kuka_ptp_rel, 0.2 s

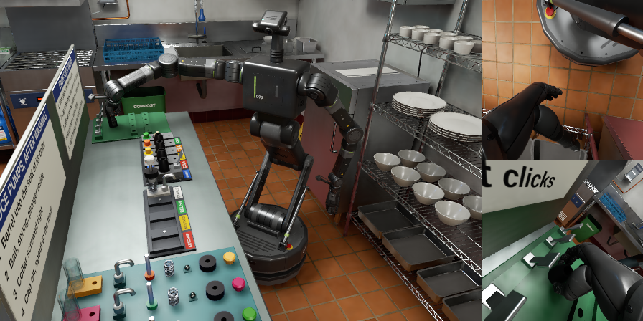R joints 103 63 -121 52 72 -89 110, 424 -697 949, 0 0 -100, -49 -87 0, 33, tips 15 23 124, 24 71 125, 5 71 125, -10 40 60, -21 40 54. L joints -34 29 -42 52 8 -14 42, -223 320 429, -73 0 -68, -68 0 73, 96, tips 15 12 123, 21 -106 124, 4 -106 125, -13 -107 122, -28 -104 102. Torso joints 306. Base. Camera 1556 710 1705, -75 -43 -50, -51 86 2

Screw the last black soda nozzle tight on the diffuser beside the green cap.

R: PTP_REL {A1 5.10, A2 4.34, A3 0.27, A4 8.19, A5 -4.56, A6 0.07, A7 -5.01}
R: GRIP(18.1)
R: SET_ring({ring_x 0.1, ring_y 0.0, ring_z -1.0})
R: SET_little({little_x -0.6, little_y -0.1, little_z -1.6})
L: PTP_REL {A1 -0.02, A2 -0.02, A3 0.04, A4 -0.01, A5 -0.05, A6 0.01, A7 0.01}
